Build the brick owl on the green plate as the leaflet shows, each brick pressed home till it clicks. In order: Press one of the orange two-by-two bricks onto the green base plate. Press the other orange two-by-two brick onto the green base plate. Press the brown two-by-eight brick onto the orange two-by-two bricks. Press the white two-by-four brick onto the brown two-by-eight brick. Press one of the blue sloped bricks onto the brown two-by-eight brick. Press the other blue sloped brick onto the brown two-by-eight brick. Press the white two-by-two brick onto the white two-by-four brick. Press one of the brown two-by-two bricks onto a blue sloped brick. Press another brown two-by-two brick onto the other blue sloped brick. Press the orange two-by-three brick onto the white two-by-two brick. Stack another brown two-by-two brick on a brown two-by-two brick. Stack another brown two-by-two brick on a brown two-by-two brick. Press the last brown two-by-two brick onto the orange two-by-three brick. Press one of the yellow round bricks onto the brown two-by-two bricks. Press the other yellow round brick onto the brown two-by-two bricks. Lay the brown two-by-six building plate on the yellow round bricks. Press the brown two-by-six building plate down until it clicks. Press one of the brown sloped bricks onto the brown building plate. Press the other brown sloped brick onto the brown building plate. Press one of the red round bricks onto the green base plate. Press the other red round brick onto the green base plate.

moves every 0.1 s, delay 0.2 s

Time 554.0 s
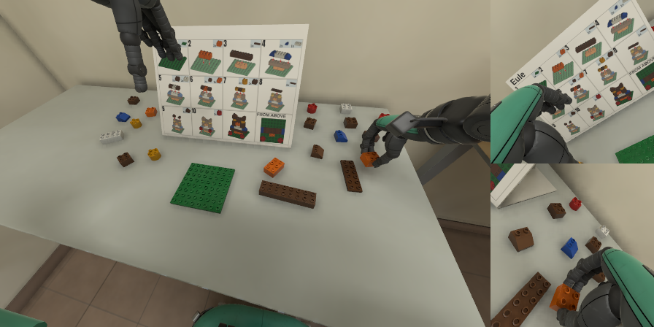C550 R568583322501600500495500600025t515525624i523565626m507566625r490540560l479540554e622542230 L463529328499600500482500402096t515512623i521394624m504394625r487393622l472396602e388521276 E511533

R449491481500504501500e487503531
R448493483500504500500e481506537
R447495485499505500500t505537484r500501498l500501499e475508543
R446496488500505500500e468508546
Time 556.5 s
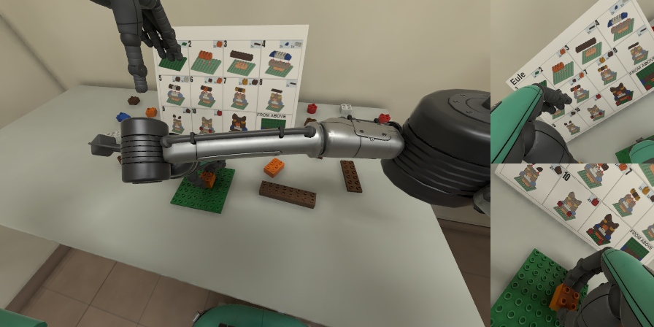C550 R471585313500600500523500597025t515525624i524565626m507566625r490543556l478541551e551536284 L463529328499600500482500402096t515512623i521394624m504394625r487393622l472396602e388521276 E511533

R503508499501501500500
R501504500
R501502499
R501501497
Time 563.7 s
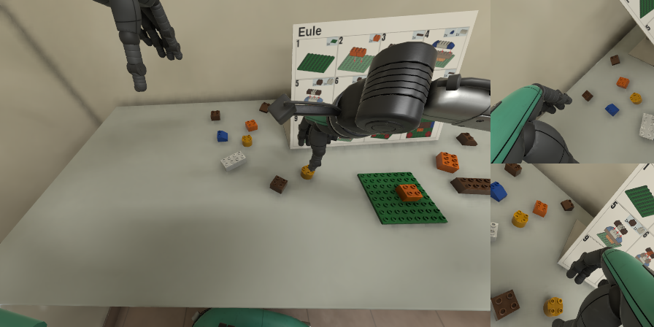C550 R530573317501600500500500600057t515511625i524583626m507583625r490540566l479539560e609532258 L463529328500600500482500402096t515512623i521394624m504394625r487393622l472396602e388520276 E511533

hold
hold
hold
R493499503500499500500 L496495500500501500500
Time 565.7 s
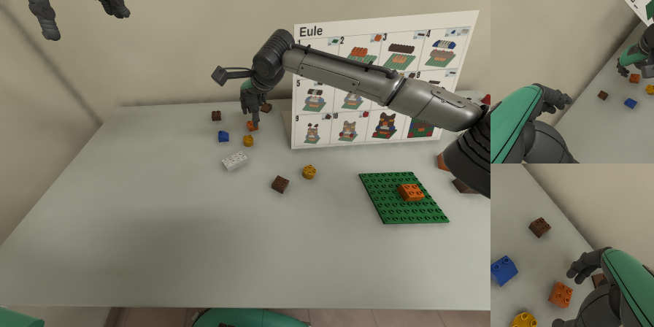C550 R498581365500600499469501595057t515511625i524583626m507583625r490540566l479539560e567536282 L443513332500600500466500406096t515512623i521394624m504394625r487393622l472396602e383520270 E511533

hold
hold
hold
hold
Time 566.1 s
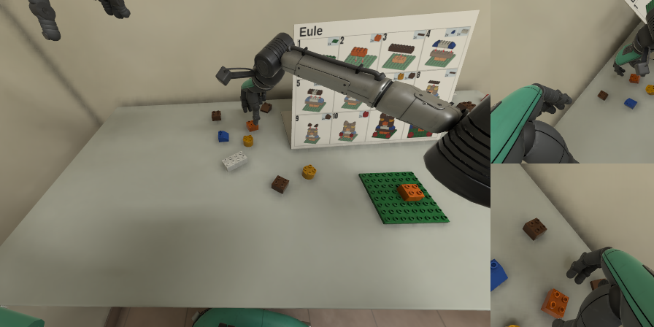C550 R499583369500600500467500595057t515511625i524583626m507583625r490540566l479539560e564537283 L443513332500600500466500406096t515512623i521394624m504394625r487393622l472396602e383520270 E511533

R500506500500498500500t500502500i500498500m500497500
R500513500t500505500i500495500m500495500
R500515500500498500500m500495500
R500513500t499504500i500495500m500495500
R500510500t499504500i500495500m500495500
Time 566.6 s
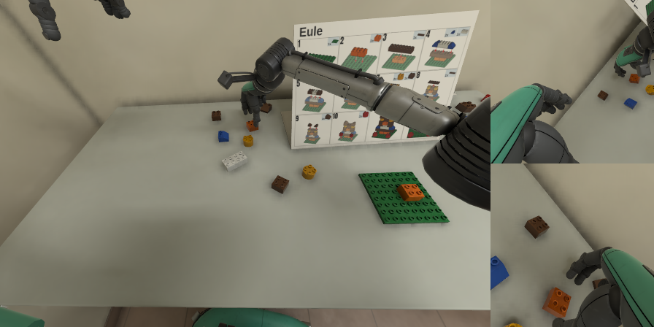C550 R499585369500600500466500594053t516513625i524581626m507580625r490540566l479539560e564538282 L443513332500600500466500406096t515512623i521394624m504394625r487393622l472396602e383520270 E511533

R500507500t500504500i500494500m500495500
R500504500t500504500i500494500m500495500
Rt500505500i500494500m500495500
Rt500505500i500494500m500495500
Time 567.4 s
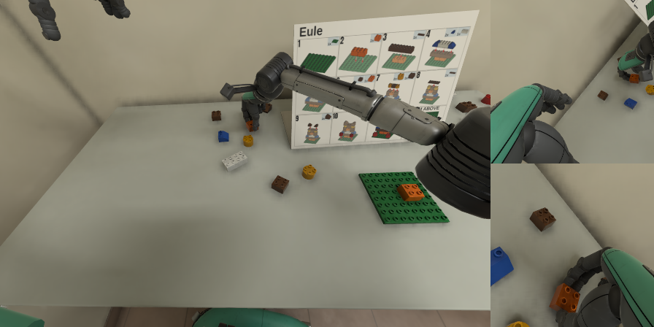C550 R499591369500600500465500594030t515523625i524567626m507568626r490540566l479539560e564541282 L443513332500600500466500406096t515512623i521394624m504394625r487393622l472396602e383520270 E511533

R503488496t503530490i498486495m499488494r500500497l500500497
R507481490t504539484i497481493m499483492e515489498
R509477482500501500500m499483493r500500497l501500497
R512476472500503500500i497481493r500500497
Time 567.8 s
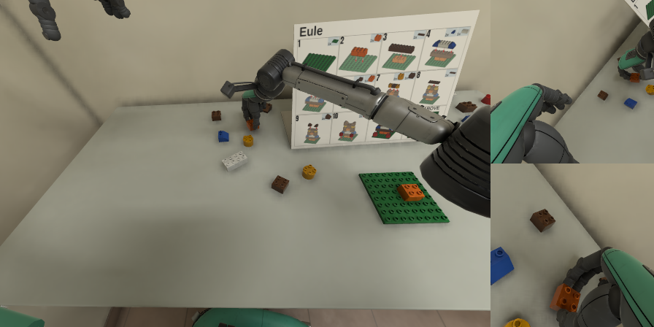C550 R499588368500600500464500593026t515524624i524565625m506566625r490540565l479539558e566540282 L443513332500600500466500406096t515512623i521394624m504394625r487393622l472396602e383520270 E511533

R514477463500505500500m499482493l501501498
R518480456499506500500t505536485i497480493r500500497l500500498
R523484453499507500500e540491482
R531489455499506500500m499482492r500501497l500500498e543493477
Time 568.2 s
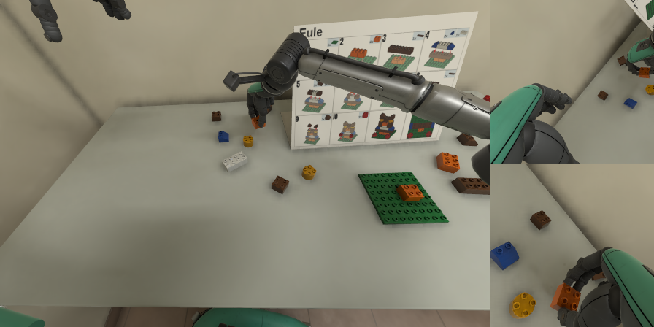C550 R504579357500600501468499595025t514526624i524566625m506566625r490540561l479540555e578536279 L443514332500600500466500406096t515512623i521394624m504394625r487393622l472396602e383520270 E511533

R539492459499504500500e542496473
R544493464499503500500e542498468
R547493467499503500500r500501498l500501499e540497464
R548493468499504499500
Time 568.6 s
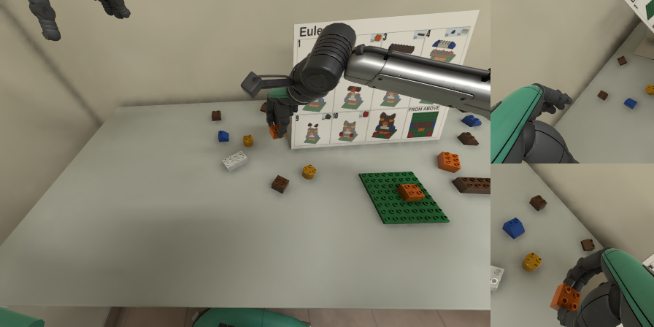C550 R517574339500600501476499597025t514526624i524566625m506566625r490541558l479540553e596533269 L443513332500600500466500406096t515512623i521394624m504394625r487393622l472396602e383520270 E511533

R549493469499505499500
R549494470499506500500r499502499l500501499
R549496471499506500500
R549499471499507500500
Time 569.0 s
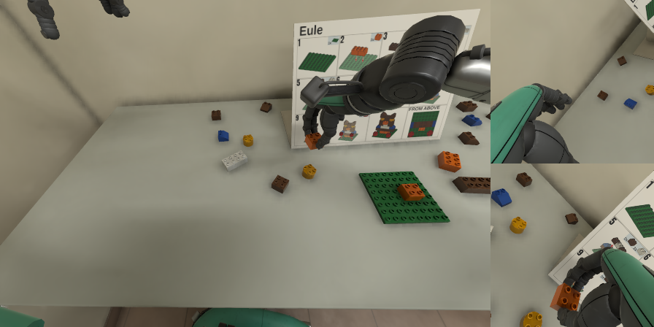C550 R537570325500600501482499598025t514526624i524566625m506566625r490541556l478541552e613532252 L443513332500600500466500406096t515512623i521394624m504394625r487393622l472396602e383520270 E511533

R549504471499508500500
R547510472499507500500
R543515474499505500500
R535518479499503500500
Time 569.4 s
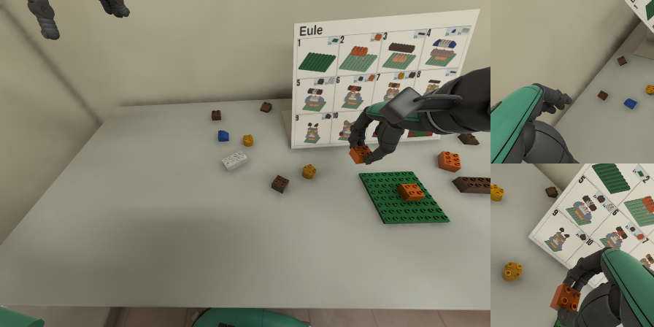C550 R558570313500600501492499600025t514526624i524566625m506566625r490543556l478542551e623532230 L443513332500600500466500406096t515512623i521394624m504394625r487393622l472396602e383520270 E511533

R527519484499502499500
R519516489500502499500
R512513493
R505507497
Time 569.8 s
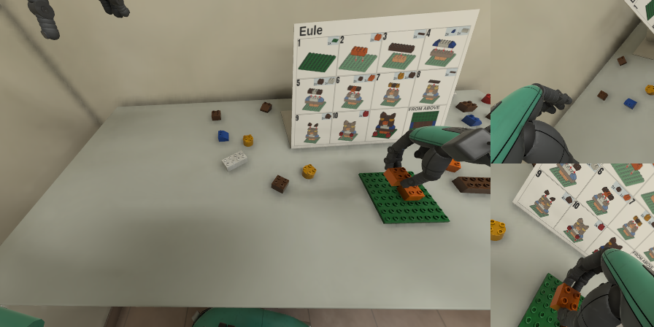C550 R572576304500600500497500600025t514526624i524566625m506566625r490543556l478542551e626532211 L443513332500600500466500406096t515512623i521394624m504394625r487393622l472396602e383520270 E511533

hold
hold
hold
hold
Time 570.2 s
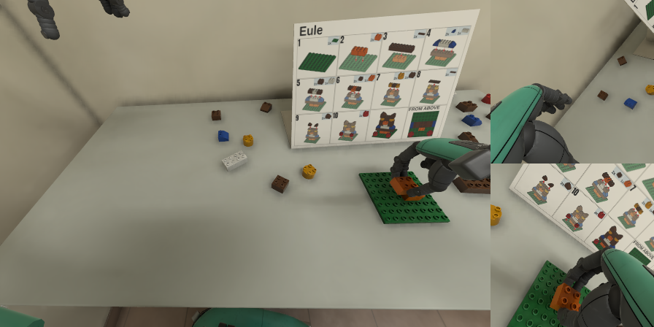C550 R576581302500600501499499600025t514526624i524566625m506566625r490543556l478542551e626532206 L443513332500600500466500406096t515512623i521394624m504394625r487393622l472396602e383520270 E511533

hold
R500499500
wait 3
R500502500500502500500
R500506501500503501500
R500509501
R500510500
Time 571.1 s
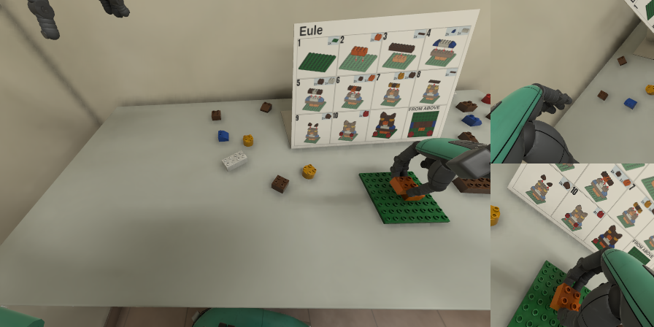C550 R576581302500600501500499600025t514526624i524566625m506566625r490543556l478542551e626532207 L443513332500600500466500406096t515512623i521394624m504394625r487393622l472396602e383520270 E511533

R501511499
R502510499
R502508499t506536485
R501506500
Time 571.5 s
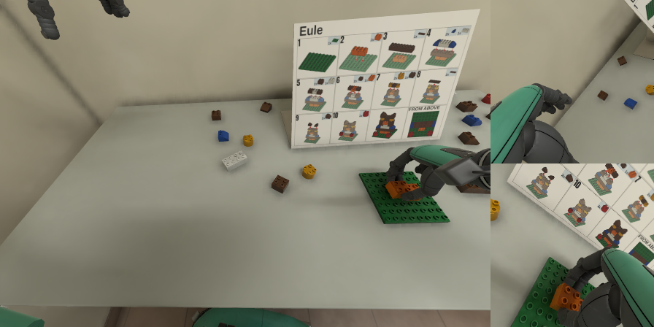C550 R577586302499600500501500600025t514526624i524566625m506566625r490543556l478542551e626533207 L443513332500600500466500406096t515512623i521394624m504394625r487393622l472396602e383520270 E511533

R500503501
R500502503
R500506501
R500510499
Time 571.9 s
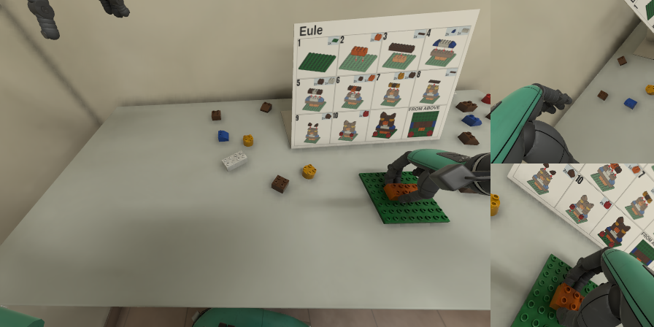C550 R577588302500600501501499600025t516526624i524566625m506566625r490543556l478542551e626533207 L443513332500600500466500406096t515512623i521394624m504394625r487393622l472396602e383520270 E511533

R500510498
hold
hold
R500502498t502519495i499490497m499491497
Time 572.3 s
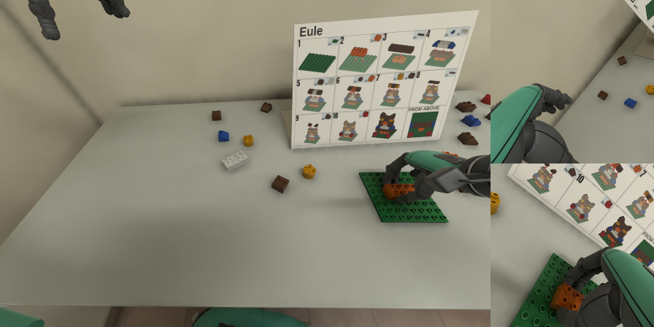C550 R577589303500600501501499600025t516526624i524566625m506566625r490543556l478542551e626533208 L443513332500600500466500406096t515512623i521394624m504394625r487393622l472396602e384520270 E511533

R500499498t500501500i500500501m500499500
R500498499t500499500i500501500m500501500
R501497499t500499500i500501500m500501500
R502491499t500499499i500502499m500502499
R505484500t500498500i500502500m500502500
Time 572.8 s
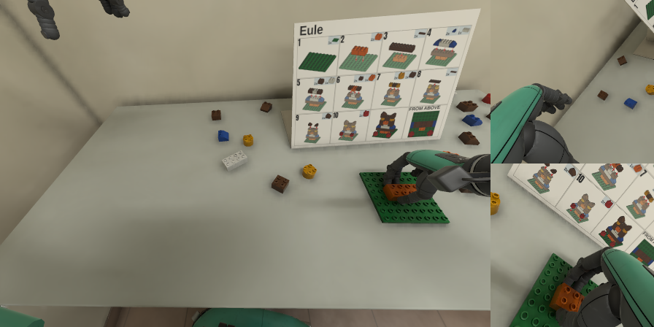C550 R577589302500600500501500600029t516523624i524567626m506567625r490543556l478542551e626533207 L443513332500600500466500406096t515512623i521394624m504394625r487393622l472396602e383520270 E511533

R518482501500501499500t500493500i500508500m500508500r500499504l500499503
R534485502500502499500t500489500i500512500m500513500
R547490502500502500500t500490500i500511500m500511500r500498507l501498506
R554495502499502500500
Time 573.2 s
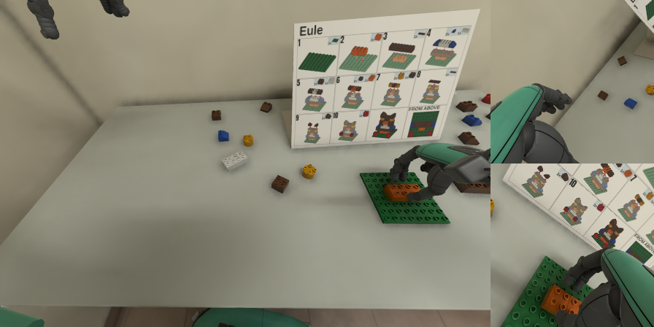C550 R581584302500600501502499600036t516520624i524571626m506571625r490543557l478541552e626532205 L443513332500600500466500406096t515512623i521394624m504394625r487393622l472396602e383520270 E511533

R557497503500503500500m500502500r500501503l500500503
R557498504500503500500m500501500r500500502l500500502
R556499503500502500500r500500502e500501494
R553500502500502500500e501503498
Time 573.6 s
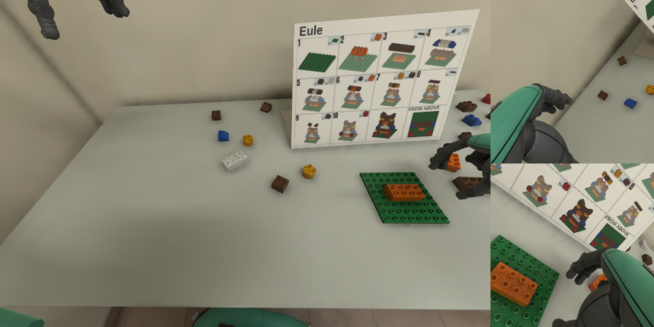C550 R599581303500600500504500600056t515511624i524582626m506582625r490541563l478539557e625530197 L443513332500600500466500406096t515512623i521394624m504394625r487393622l472396602e383520270 E511533

R545501502500502499500r500499501l501500501e500503500
R536501502500502499500r500499501
R525504501
R516505501
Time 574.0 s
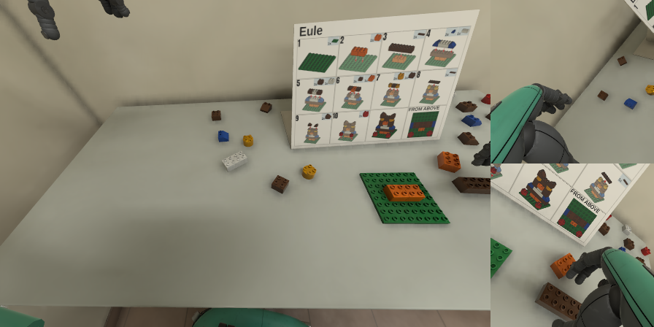C550 R624581305500600500508500600057t515510624i524582626m506582625r490541565l478539559e624530196 L443513332500600500466500406096t515512623i521394624m504394625r487393622l472396602e383520270 E511533

R507505500
hold
hold
R500499500
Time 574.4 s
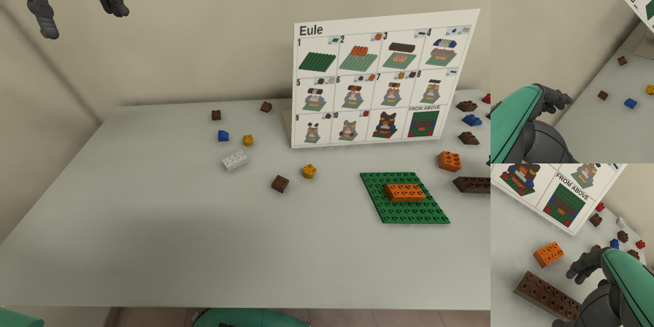C550 R632583305500600500509500600057t515510624i524582626m506582625r490540566l479539559e625530197 L443513332500600500466500406096t515512623i521394624m504394625r487393622l472396602e383520270 E511533

R500500500t500504500i500497500m500497500
R499506500t500506500i500495500m500495500
R498512501i500495500m500495500
R498515501t499505500i500495500m500495500
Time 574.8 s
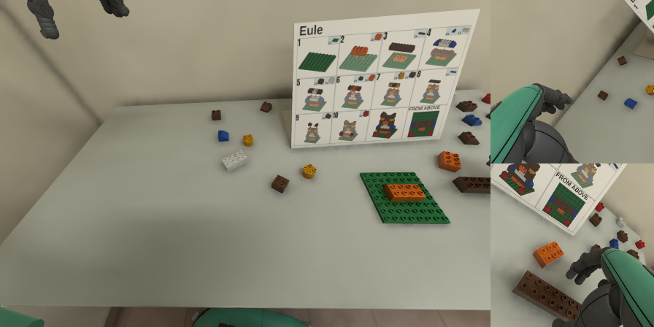C550 R632583306500600500509500600053t516512624i524580626m506581625r490540566l479539559e625530197 L443513332500600500466500406096t515512623i521394624m504394625r487393622l472396602e383520270 E511533

R499514500t499504500i500494500m500495500
R500510500501499500500t500504500i500494500m500495500
R500507500t500504500i500494500m500495500
R500504500500500500500t500504500i500494500m500495500
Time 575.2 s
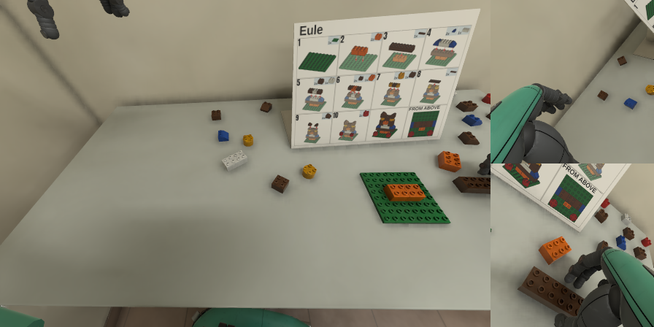C550 R632589306500600500509500600040t515518624i524573626m506574625r490540566l479539559e625531198 L443513332500600500466500406096t515512623i521394624m504394625r487393622l472396602e383520270 E511533

R500502500t500504500i500494500m500495500
R500501500t500504500i500494500m500495500
Rt500499500i500499500m500495500
Rt500499500m500498500
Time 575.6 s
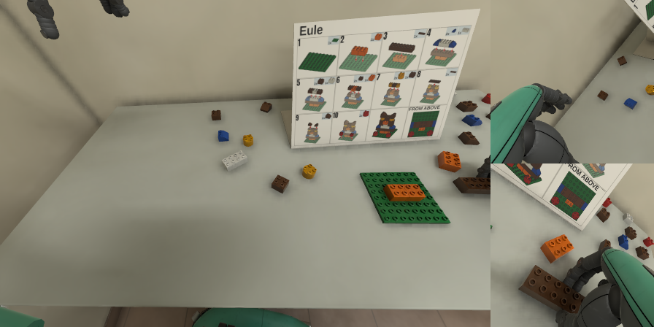C550 R632590306500600500509500600030t515522624i524567626m506568625r490540566l479539559e625531198 L443513332500600500466500406096t515512623i521394624m504394625r487393622l472396602e383520270 E511533

R499499500t501515497i498491498m500495498r500500499l500500499
R499495500t503530491i498484495m499489495r500500497l500500497
R497489499t504539485i497480493m499484493
R490485499i497480492r500500497l501501497
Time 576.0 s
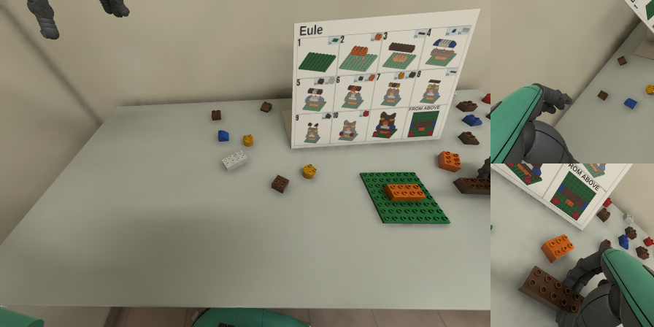C550 R631590306500600500509500600027t515523624i524565626m506565625r490540565l479539559e625531198 L443513332500600500466500406096t515512623i521394624m504394625r487393622l472396602e383520270 E511533

R482484498500499500500t504538485i497479492m499483492r500500497
R473483498500498500500l501501498
R466483498500498500500r500500497l500500498
R458485497500498500500
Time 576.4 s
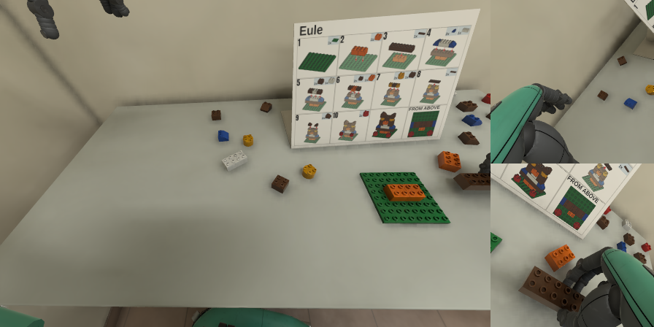C550 R626584305500600500508500600025t514524624i525564626m506565625r490540561l479540555e625530197 L443513332500600500466500406096t515512623i521394624m504394625r487393622l472396602e383520270 E511533

R453487497500497500500t506538484r500501497l500500498
R450492496499497500500
R450496496499497501500
R452499497500497501500t506538485r500501498l500501498
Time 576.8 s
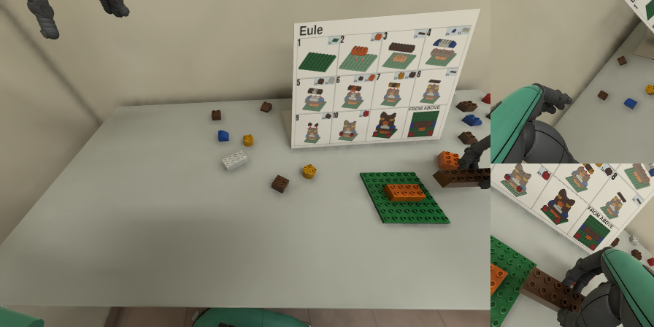C550 R611579304501600501505499600025t514524624i525564626m505565625r490540559l478540553e624530196 L443513332500600500466500406096t515512623i521394624m504394625r487393622l472396602e383520270 E511533

R456500497500497501500
R462502497
R470503498500498500500i496479492r500502499
R481506499
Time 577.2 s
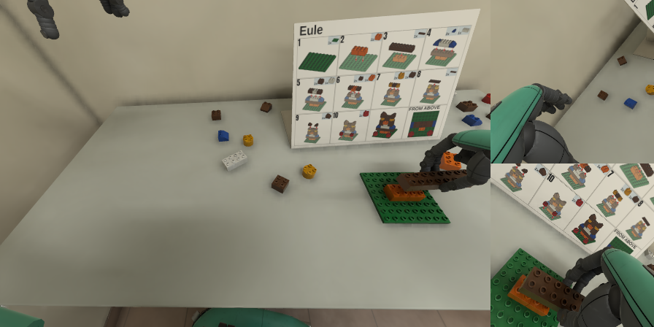C550 R588578303500600500500500600025t514524624i525564626m505565625r490542556l478541551e625530200 L443513332500600500466500406096t515512623i521394624m504394625r487393622l472396602e383520270 E511533

R490508499
R496506499
hold
hold
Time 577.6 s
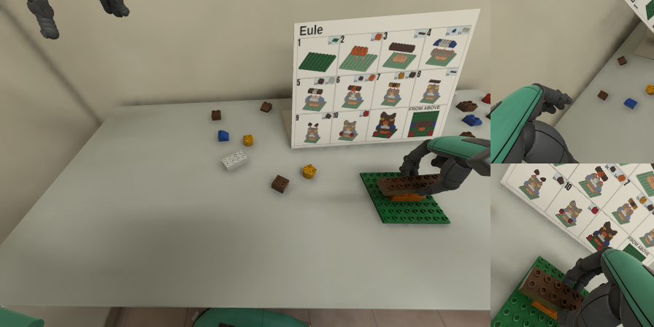C550 R581580302500600500499500600025t514524624i525564626m505565625r490543555l478541551e626531204 L443513332500600500466500406096t515512623i521394624m504394625r487393622l472396602e383520270 E511533

hold
R502502501500504502500
R502505501500507503500
R501505501500505502500
R500504500
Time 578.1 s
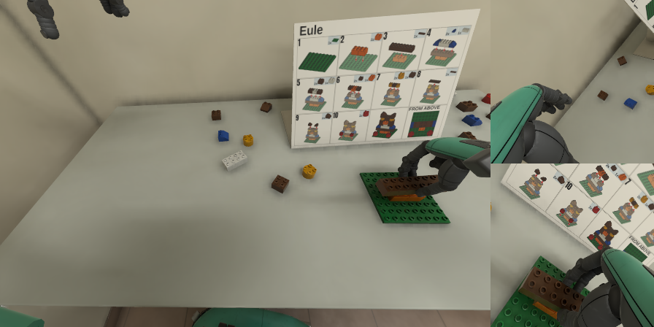C550 R581581302500600500499500600025t514524624i525564626m505565625r490543555l478541551e626531204 L443513332500600500466500406096t515512623i521394624m504394625r487393622l472396602e383520270 E511533

R502502499500498500500
R502501498500496499500
R500500499500502500500
R497500500500508500500
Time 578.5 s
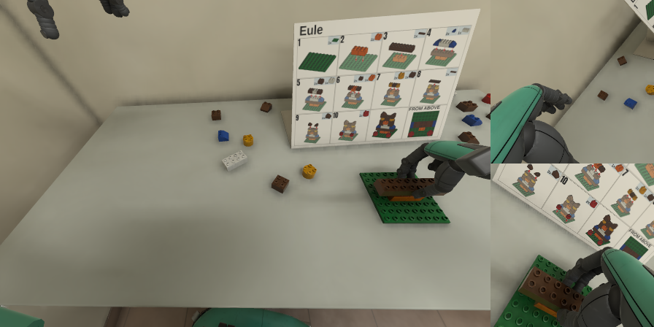C550 R581583302497600500504500600025t515524624i525564626m505565625r490543555l478541551e626532204 L443513332500600500466500406096t515512623i521394624m504394625r487393622l472396602e383520270 E511533

R498500501500505500500
R500501503500498500500
R501504501500496500500t506538484i495478491m500483493
R501508499
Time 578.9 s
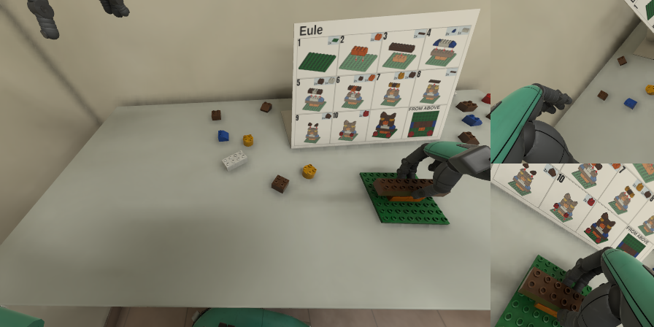C550 R581583302498600500509500600025t514524624i525564626m505565625r490543555l478541551e626532205 L443513332500600500466500406096t515512623i521394624m504394625r487393622l472396602e383520270 E511533

R500512498
R501515498
Rt504537485i499479492
R501512498
